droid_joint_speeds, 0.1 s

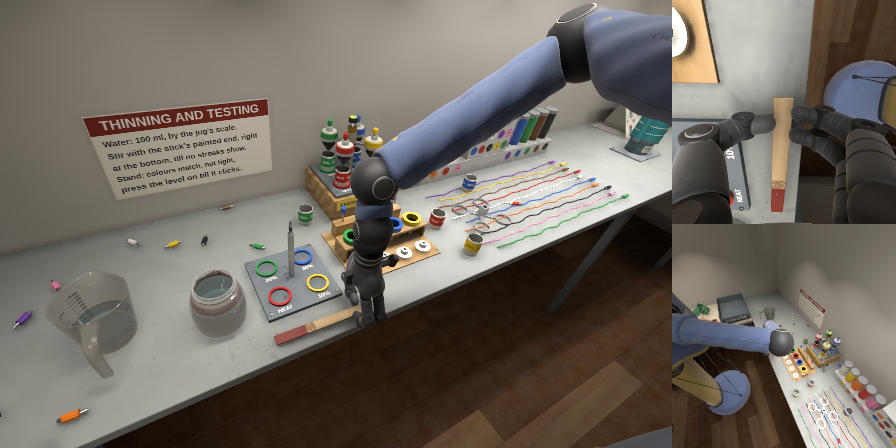R joints 90 45 -125 118 -59 -17 -9, 578 -259 17, 1 -1 -100, -98 20 -1, 16, tips 0 -22 159, 15 17 160, -15 17 161. Torso joints 837. Base. Camera 236 120 695, 60 -49 -63, -59 -80 7

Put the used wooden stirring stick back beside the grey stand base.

[-0.09, 0.01, 0.05, -0.04, 0.00, -0.05, -0.04, 0.99, 0.000, 0.000, 0.000, 0.000, 0.000, 0.000, 0.000, 0.000, 0.000, -0.001, 0.000, 0.000, 0.00]
